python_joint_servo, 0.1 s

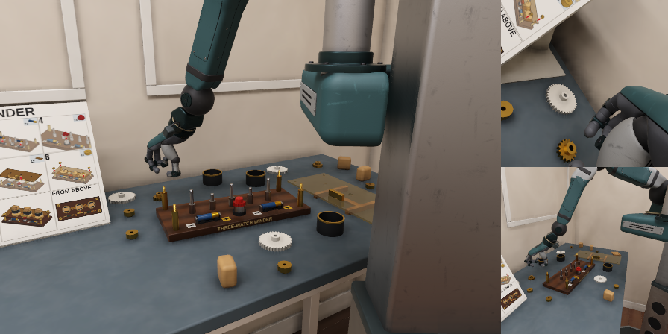R joints -57 62 94 -15 0, 381 517 78, 1 1 -100, 55 84 2, 19, tips 16 21 107, 17 68 107, 6 43 74. Torso joints 829. Base. Camera -489 266 385, 95 3 -31, 3 -100 1
arm.servo_j([-0.990, 1.091, 1.648, -0.261, 0.000])
arm.gripper.move(0.019)
arm.move_thumb(0.016, 0.021, 0.107)
arm.move_index(0.017, 0.068, 0.107)
arm.move_middle(0.006, 0.043, 0.074)
torso.move(0.829)
base.move(0.000, 0.000, 0.000)

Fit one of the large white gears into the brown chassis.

arm.servo_j([-1.008, 1.189, 1.419, -0.130, 0.000])
arm.gripper.move(0.016)
arm.move_thumb(0.017, 0.025, 0.107)
arm.move_index(0.017, 0.067, 0.107)
arm.move_middle(0.006, 0.043, 0.075)
base.move(0.000, 0.000, -0.001)
